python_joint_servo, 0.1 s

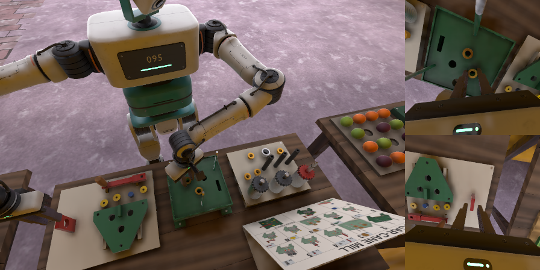R joints 86 80 -94 101 -92 82 -153, 407 -453 119, 0 0 -100, -10 -100 0, 30. L joints 89 12 -105 94 87 -76 107, 417 5 81, 1 1 -100, 42 -91 0, 28. Torso joints 386. Base. Camera 688 -46 760, -54 22 -81, 35 94 2
right.servo_j([1.501, 1.398, -1.647, 1.766, -1.609, 1.427, -2.671])
right.gripper.move(0.030)
left.servo_j([1.554, 0.214, -1.825, 1.647, 1.523, -1.322, 1.871])
left.gripper.move(0.028)
torso.move(0.386)
base.move(0.000, 0.000, 0.000)

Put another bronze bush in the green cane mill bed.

left.servo_j([1.559, 0.214, -1.830, 1.646, 1.529, -1.317, 1.870])
left.gripper.move(0.000)
